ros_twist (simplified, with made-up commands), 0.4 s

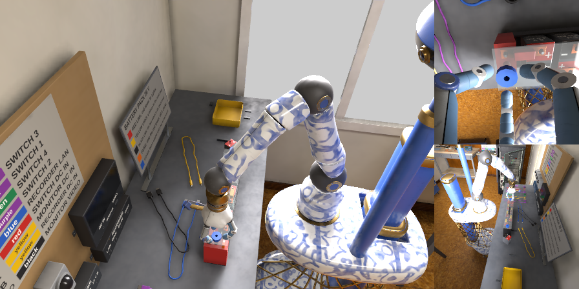R 386 192 162, 0 0 -100, -57 -82 0, 40, tips 0 -28 147, 24 14 147, -24 14 147. Base. Camera 304 771 1075, 11 -73 -67, -99 -16 2

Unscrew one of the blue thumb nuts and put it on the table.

twist: {linear: {x: 0.000, y: 0.001, z: -0.019}, angular: {x: 0.00, y: 0.00, z: 0.00}}
gripper: {position: 0.041}
thumb: {thumb_x: 0.000, thumb_y: 0.000, thumb_z: 0.000}
index: {index_x: 0.000, index_y: 0.000, index_z: 0.000}
middle: {middle_x: 0.000, middle_y: 0.000, middle_z: 0.000}
cmd_vel: {linear: {x: 0.000, y: 0.000}, angular: {z: 0.000}}
